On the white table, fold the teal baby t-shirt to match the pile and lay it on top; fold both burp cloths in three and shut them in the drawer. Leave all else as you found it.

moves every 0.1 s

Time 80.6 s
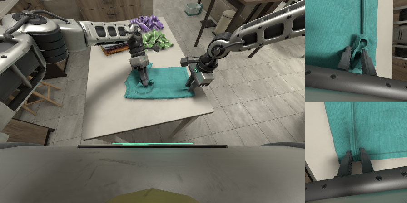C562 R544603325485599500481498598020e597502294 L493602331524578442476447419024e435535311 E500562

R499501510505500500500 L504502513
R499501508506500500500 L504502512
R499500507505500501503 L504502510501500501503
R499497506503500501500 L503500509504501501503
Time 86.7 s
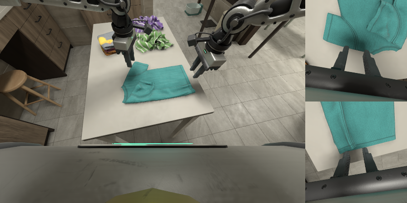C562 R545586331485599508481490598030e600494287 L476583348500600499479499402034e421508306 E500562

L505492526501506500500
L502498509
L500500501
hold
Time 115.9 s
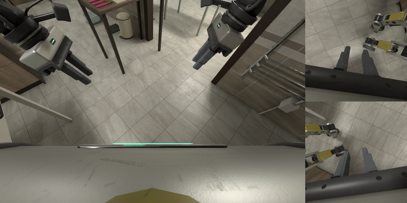C562 R537564321466594500517507598029e614513280 L449564306534594500516494401029e373517261 E500562

B563505581
B561504579
B560504577
L500500499 B558504575
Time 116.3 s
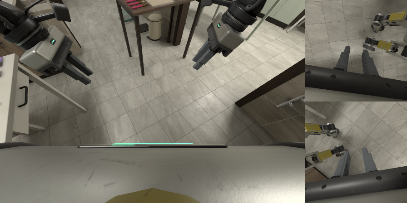C562 R537564321466594500517507598029e616513273 L448564306534594500516494401029e374517262 E500562

B555504571
B552503567
B549503563
B546503559
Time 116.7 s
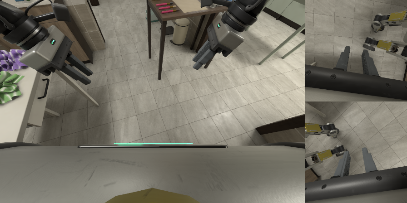C562 R537564321466594500517507598029e614513280 L449564306534594500516494401029e373517261 E500562

B542502554
B538501549
B534501543
R501500499 B529501537
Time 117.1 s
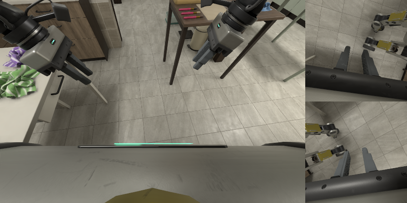C562 R537564321466594500517507598029e615513276 L449564306534594500516494401029e374517261 E500562

L500500500 B524501530
B519500524
B514500518
L501500500 B509500512
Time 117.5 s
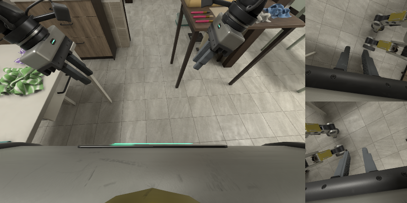C562 R537564321466594500517507598029e615513278 L449564306534594500516494401029e374517261 E500562

R501499499
B509500500
B522500499
B534500500
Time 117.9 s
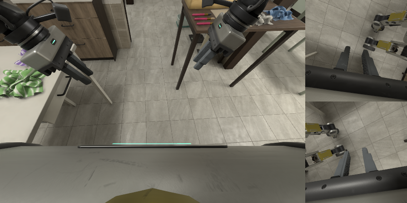C562 R538564321466594500517506598029e615513278 L449564307534594500516495401029e374517260 E500562

B536500500
B526500500
hold
B501500504
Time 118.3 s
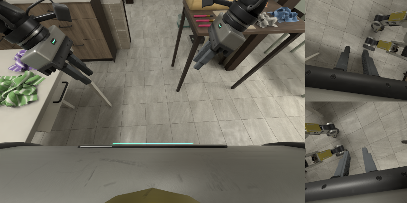C562 R538564321466594500517507598029e615513279 L449564306534594500516494401029e374517262 E500562

L500499498 B502500511
B506500518
B509500524
R499500501 B511500530
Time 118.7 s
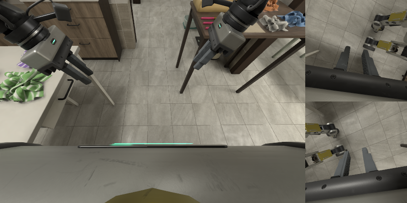C562 R538564321466594500517506598029e615513279 L449564306534594500516494401029e374517261 E500562

R499500500 B513501536
L499500500 B515501542
B518501548
B520501553
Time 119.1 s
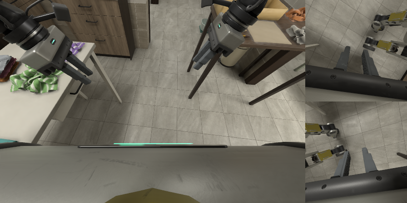C562 R537564321466594500517506598029e616513276 L449564306534594500516494401029e374517263 E500562

B521501558
R499500501 B522501563
B524501567
B526502571
